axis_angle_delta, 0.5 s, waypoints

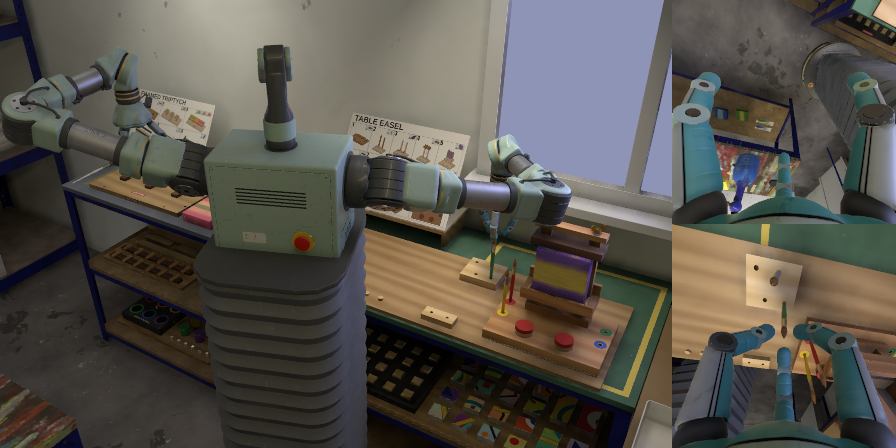R 437 -463 192, 0 0 -100, -65 -76 0, 26, tips 0 -21 147, 18 10 147, -18 11 147. L 243 460 441, 0 0 -100, 48 -88 0, 142, tips 0 82 147, 71 -41 147, -71 -41 147. Base. Camera -1173 -397 1131, 84 20 -50, 22 -98 -3

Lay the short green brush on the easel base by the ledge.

right position: 0.1 0.1 -4.7; rotation: -0.19 -0.70 -0.69 0.3; gripper: 2.6; thumb: 0.0 -0.1 0.0; index: 0.0 0.0 0.0; middle: 0.0 0.0 0.0
left position: 0.0 0.0 0.0; rotation: -0.89 0.45 -0.09 0.1
base: 0.0 0.0 0.0
